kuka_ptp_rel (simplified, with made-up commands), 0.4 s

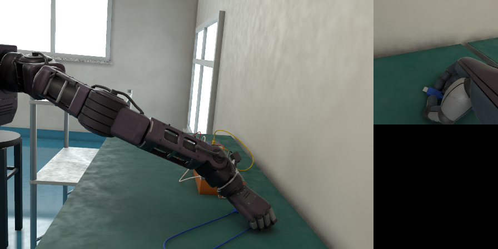R joints 101 131 -120 63 51 -32 103, -27 -783 -2, 39 -32 -86, -64 -77 0, 6, tips 15 26 91, 15 52 92, 6 37 63, -8 34 55, -18 33 50. Torso joints 585. Base. Camera -795 -643 376, 98 8 -20, 10 -99 9

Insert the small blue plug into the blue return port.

PTP_REL {A1 -0.04, A2 0.17, A3 0.06, A4 0.25, A5 -0.19, A6 -0.05, A7 0.14}
GRIP(0.3)
SET_thumb({thumb_x 1.1, thumb_y 7.9, thumb_z -5.4})
SET_index({index_x 2.6, index_y -9.4, index_z -5.5})
SET_middle({middle_x 0.0, middle_y 0.0, middle_z -2.1})
